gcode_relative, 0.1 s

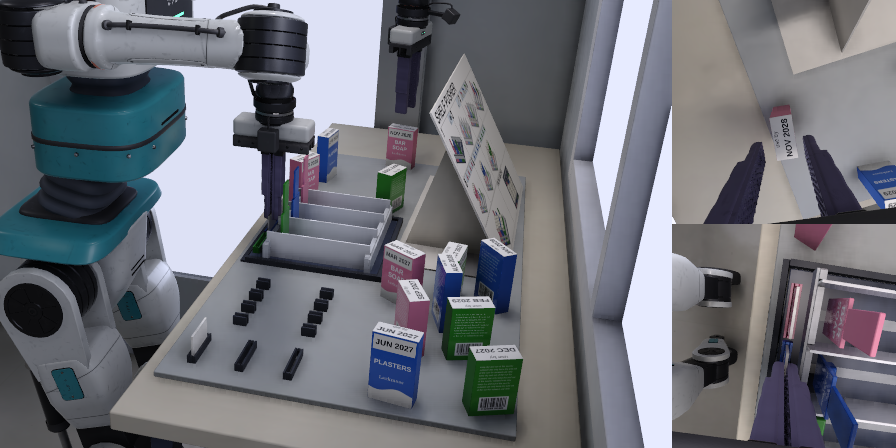R 303 37 53, 0 0 -100, 100 -6 0, 2. L 495 436 147, 0 0 -100, -26 -97 0, 42. Base. Camera 584 -1228 632, -12 90 -42, 99 15 5

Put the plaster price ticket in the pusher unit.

T1 G91 G1 X0.0 Y0.0 Z0.0 A0.0 B0.0 C0.0 S16.7
